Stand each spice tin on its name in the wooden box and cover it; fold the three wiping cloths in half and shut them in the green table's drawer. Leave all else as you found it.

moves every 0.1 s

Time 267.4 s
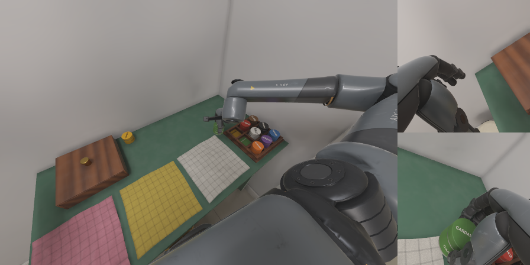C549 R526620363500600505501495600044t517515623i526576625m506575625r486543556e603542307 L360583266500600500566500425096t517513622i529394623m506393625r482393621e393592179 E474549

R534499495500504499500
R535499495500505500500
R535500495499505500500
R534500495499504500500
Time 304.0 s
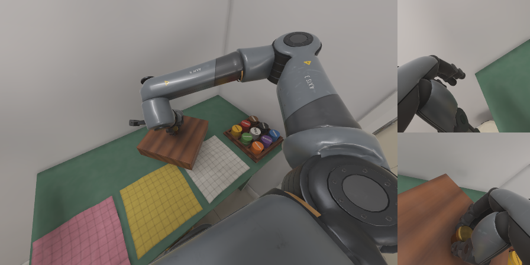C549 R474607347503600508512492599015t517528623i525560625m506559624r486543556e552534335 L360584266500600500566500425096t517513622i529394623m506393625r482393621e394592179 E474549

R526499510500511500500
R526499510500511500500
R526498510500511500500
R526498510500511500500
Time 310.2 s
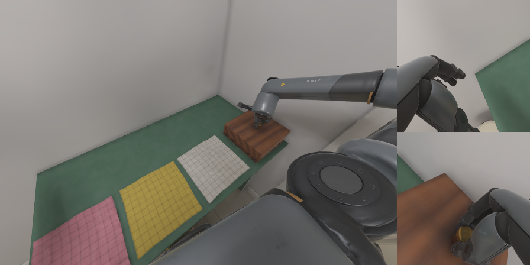C549 R575623370507600504567493574015t517528623i525560625m506559624r486543556e608531293 L360584266500600500566500425096t517513622i529394623m506393625r482393621e394592179 E474549

R500498499500501500500
R500497499
R499497499500501500500
hold
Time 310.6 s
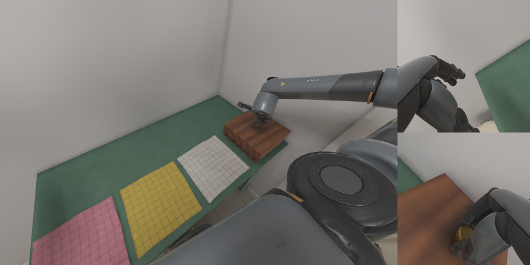C549 R574622370507600504568493573015t517528623i525560625m506559624r486543556e608531293 L360584266500600500566500425096t517513622i529394623m506393625r482393621e393592179 E474549

hold
R500498500
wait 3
R500500500
R500502500
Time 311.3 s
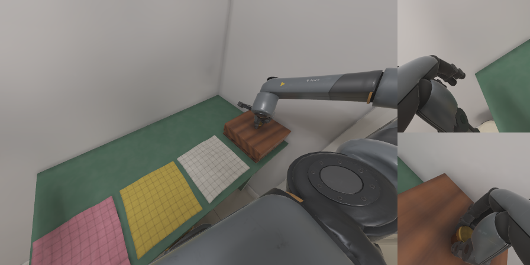C549 R575622370507600504568493573015t517528623i525560625m506559624r486543556e608531294 L360584266500600500566500425096t517513622i529394623m506393625r482393621e393592179 E474549

R500502499
R500502499
R499502499
R499502500
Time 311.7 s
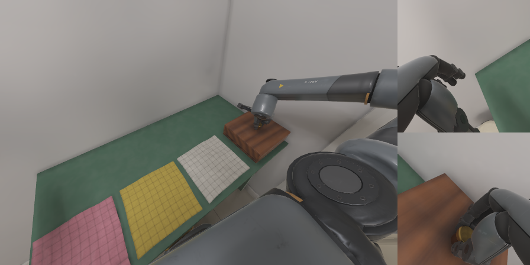C549 R575624370507600504568493573015t517528623i525560625m506559624r486543556e607532294 L360584266500600500566500425096t517513622i529394623m506393625r482393621e393592179 E474549

R500502500
R500502499
R500502499
R500503500
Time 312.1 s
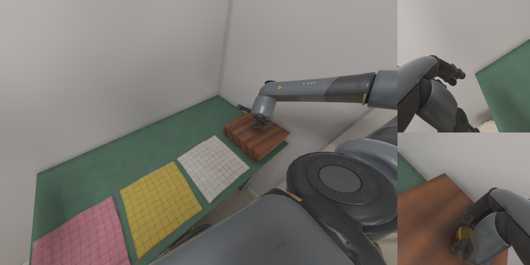C549 R575626370507600504568493573015t517528623i525560625m506559624r486543556e607532295 L360584266500600500566500425096t517513622i529394623m506393625r482393621e393592179 E474549

R500503500
R500502499
R500498499
hold
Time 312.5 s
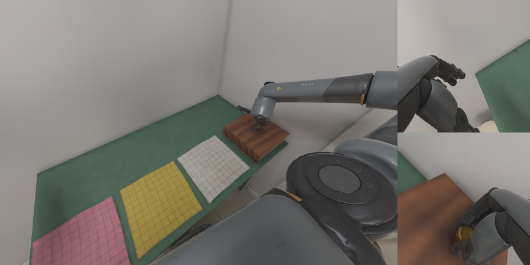C549 R575627370507600504568493573015t517528623i525560625m506559624r486543556e607532296 L360584266500600500566500425096t517513622i529394623m506393625r482393621e394592179 E474549

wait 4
R500500500t502523493i499484494m500487494
Rt501509498i500494498m500495498
Rt500499500i500501500m500501500
Rt500499500i500501500m500501500
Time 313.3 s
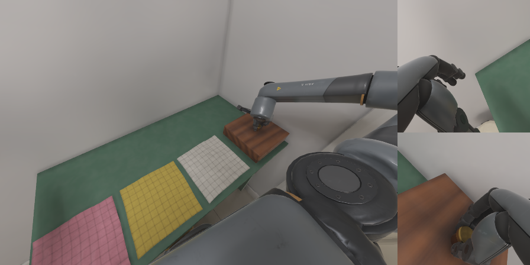C549 R575627370507600504568493573017t517527623i525561625m506560625r486543556e607532296 L360584266500600500566500425096t517513622i529394623m506393625r482393621e394592179 E474549

Rt500499500i500502500m500502500
Rt500499500i500502500m500502500
Rt500496500i501506500m500506500r500500501
Rt500490500i501513499m500514499r500499505
Rt500486500i502516499m500517500r500497507
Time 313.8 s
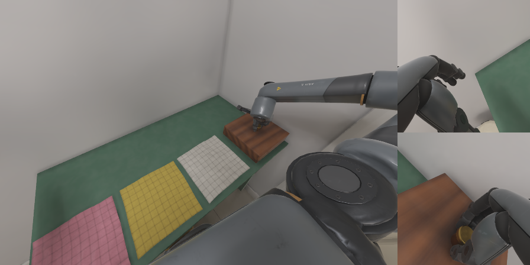C549 R575627370507600504568493573029t517522623i525568625m506567624r486543558e607532296 L360584266500600500566500425096t517513622i529394623m506393625r482393621e394592179 E474549

Rt500487500i501515499m500515500r500498507
Rt500494500i501509500r500499505
Rr500500503
Rr500500502
